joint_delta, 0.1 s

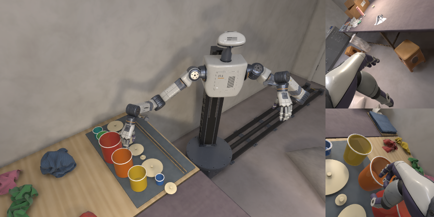R joints 17 52 27 79 40 -81 -4, 496 -678 182, 0 0 -100, 91 -42 0, 34, tips 18 16 120, 17 83 124, 5 48 99, -10 40 66, -21 39 59. L joints 55 53 -23 135 64 -113 53, 440 250 342, 0 0 -100, -100 0 0, 96, tips 15 12 123, 21 -106 124, 4 -106 125, -13 -107 122, -28 -104 102. Torso joints 680. Base. Camera 1499 -494 1253, -78 2 -62, 4 100 -2

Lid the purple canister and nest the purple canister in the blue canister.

R500500500500500500500562t498473503i505521501m501552526r500500500l501500499 B500500500
